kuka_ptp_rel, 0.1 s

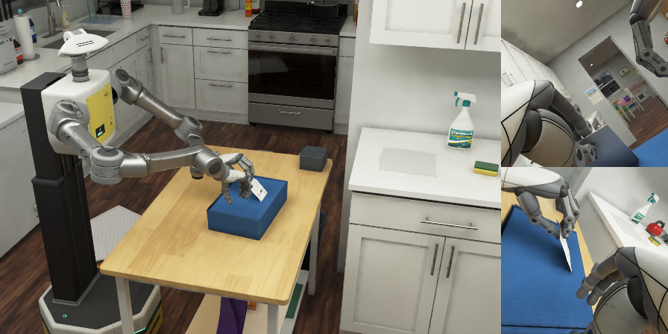R joints 68 60 -71 96 91 -39 -7, 728 -196 175, 7 9 -99, 58 80 12, 41, tips 14 22 134, 25 79 135, 6 80 135, -12 78 132. L joints 47 24 -67 91 -33 -62 91, 738 -21 166, 73 -10 -68, -67 10 -73, 0, tips 18 -44 133, 24 -58 134, 6 -59 134, -12 -55 131. Torso joints 744. Base. Camera 1169 -2017 1245, -18 87 -45, 98 21 0

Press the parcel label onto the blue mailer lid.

R: PTP_REL {A1 0.35, A2 -1.33, A3 -0.05, A4 -1.29, A5 0.73, A6 -0.72, A7 -1.54}
R: GRIP(36.0)
R: SET_thumb({thumb_x 0.0, thumb_y 3.0, thumb_z -0.2})
R: SET_index({index_x -0.3, index_y -2.6, index_z 0.0})
R: SET_middle({middle_x 0.0, middle_y -2.3, middle_z -0.3})
R: SET_ring({ring_x 0.0, ring_y -2.2, ring_z 0.0})
L: PTP_REL {A1 -0.14, A2 0.28, A3 -0.69, A4 0.58, A5 -0.27, A6 -0.62, A7 0.48}
